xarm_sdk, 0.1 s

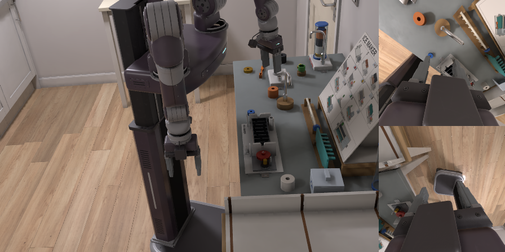R 174 -393 121, 0 0 -100, -94 -35 0, 74. L 299 170 210, 6 4 -100, 80 -60 2, 58. Base. Camera 694 -1330 993, -38 74 -55, 91 39 -11
right.set_servo_cartesian([174.4, -393.3, 120.7, 180.0, 0.0, -69.8])
right.set_gripper_position(672)
left.set_servo_cartesian([298.7, 169.9, 210.4, 178.6, -3.6, 53.4])
left.set_gripper_position(522)
base.move(0.0, 0.0, 0.0)

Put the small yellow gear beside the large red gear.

right.set_servo_cartesian([174.7, -393.4, 120.7, 179.9, 0.0, -69.8])
left.set_servo_cartesian([298.9, 224.9, 210.0, 178.5, -5.8, 45.8])
base.move(-0.1, -0.1, 0.0)
